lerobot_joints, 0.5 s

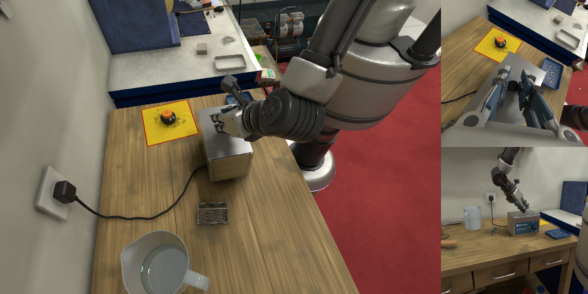R joints -40 55 90 131 -64 143, 502 165 168, 26 -67 -69, -93 -36 0, 23. Torso joints 158. Camera 588 541 595, -12 -56 -82, -98 21 0
{"j1.pos": -39.8, "j2.pos": 55.3, "j3.pos": 89.9, "j4.pos": 130.6, "j5.pos": -64.1, "j6.pos": 143.1, "grip.pos": 19, "t1.pos": 157.7}

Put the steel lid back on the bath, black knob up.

{"j1.pos": -40.3, "j2.pos": 53.3, "j3.pos": 90.6, "j4.pos": 131.4, "j5.pos": -65.0, "j6.pos": 142.3, "grip.pos": 58, "t1.pos": 157.6}
